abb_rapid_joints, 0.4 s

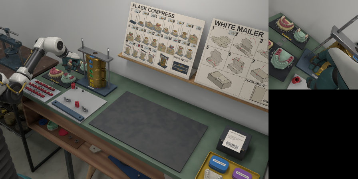R joints 18 6 94 -4 -76 15, 535 -293 138, -1 0 -100, 96 -27 -1, 19, tips 15 32 123, 23 65 124, 6 66 124, -10 40 65, -21 39 59. Torso joints 452. Base. Camera -558 -965 934, 78 22 -59, 30 -95 5
MoveAbsJ [18.2,5.8,93.5,-3.9,-76.2,15.0], vmax, fine, tool0;
g_MoveTo 18.9;
Set_thumb [15.4,31.6,122.7];
Set_index [23.1,65.0,124.4];
Set_middle [6.3,66.1,124.3];
Set_ring [-10.0,40.1,65.2];
Set_little [-21.4,39.2,58.7];
Set_torso [451.5];
Set_base [0.0,0.0,0.0];

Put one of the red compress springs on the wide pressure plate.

MoveAbsJ [16.1,5.2,86.6,-4.8,-67.1,16.0], vmax, fine, tool0;
g_MoveTo 27.7;
Set_thumb [14.8,25.0,124.7];
Set_index [23.9,67.9,125.9];
Set_middle [6.3,68.2,125.6];
Set_ring [-10.0,40.2,65.8];
Set_little [-21.5,39.2,59.5];
